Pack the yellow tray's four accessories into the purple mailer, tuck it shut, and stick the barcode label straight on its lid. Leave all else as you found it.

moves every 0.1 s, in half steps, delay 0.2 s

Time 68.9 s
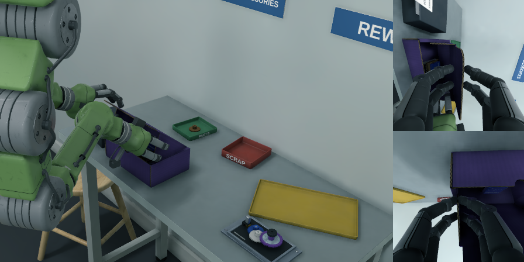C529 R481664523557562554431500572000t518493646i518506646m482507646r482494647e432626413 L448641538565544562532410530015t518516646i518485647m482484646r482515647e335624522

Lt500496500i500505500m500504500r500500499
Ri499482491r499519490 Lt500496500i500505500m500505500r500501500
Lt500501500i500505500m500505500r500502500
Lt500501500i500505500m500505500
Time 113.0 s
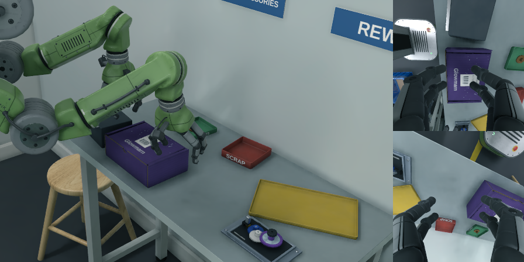C529 R495653504514596522409504541086t518449646i518551647m482551646r482449647e417618467 L448646553504600503575494566046t519531647i518469647m482469646r482532647e373611542

L494498500
hold
hold
hold
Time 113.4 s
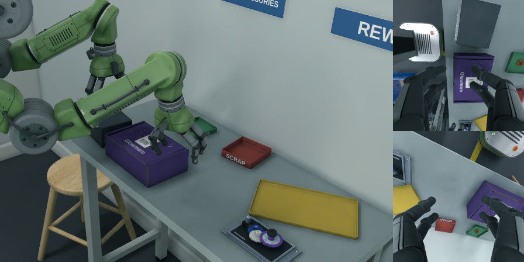C529 R495653504515596522409504541086t518449646i518551647m482551646r482449647e418618467 L444644553504600503575495566046t519531647i518469647m482469646r482532647e371610542

hold
L496500499
L496500499
hold
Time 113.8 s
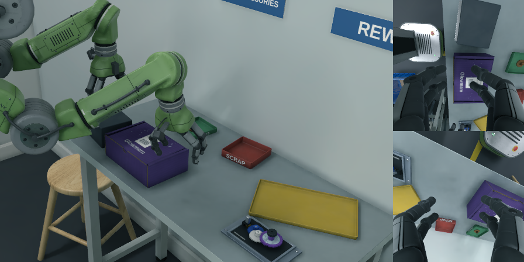C529 R495653504515596522409504541086t518449646i518551647m482551646r482449647e417618467 L444644553503600503575495566046t519531647i518469647m482469646r482532647e371610542

hold
hold
hold
hold
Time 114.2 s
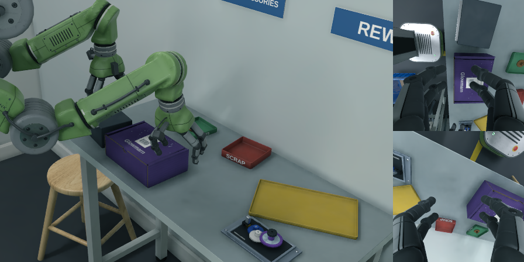C529 R495653504515596522409504541086t518449646i518551647m482551646r482449647e417618467 L444644553503600503575495566046t519531647i518469647m482469646r482532647e371610542

hold
hold
hold
hold
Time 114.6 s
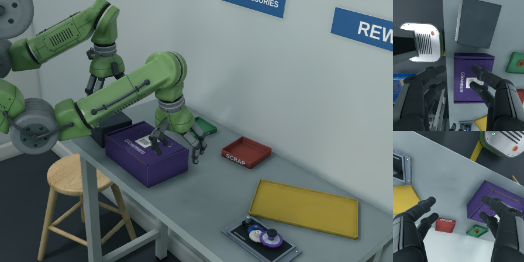C529 R495653504515596522409504541086t518449646i518551647m482551646r482449647e417618467 L444644553503600503575495566046t519531647i518469647m482469646r482532647e371610542

done
